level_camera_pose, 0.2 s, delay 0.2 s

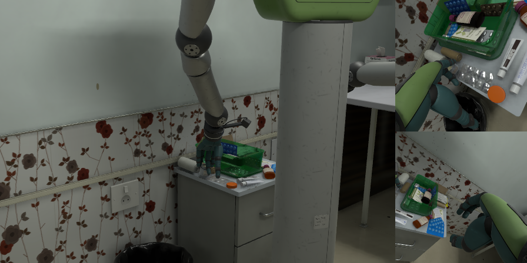R 367 352 1618, -17 93 33, -42 -37 83, 44, tips 15 17 124, 23 76 125, 6 76 125, -10 40 66, -21 39 60. L 59 563 1637, 1 98 -17, 17 -17 -97, 96, tips 15 12 123, 24 -132 109, 4 -81 125, -16 -137 105, -28 -104 102. Camera 607, 0 25 97, 100 -1 0
R592588655483593533458463583044t500500500i500500500m500500500r500500500l500500500 L515641659501598483517483403096t500500500i500500500m500500500r500500500l500500500

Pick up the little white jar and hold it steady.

Rt500501500r499500500 L515640660501598483517483403096i499497497r501502502
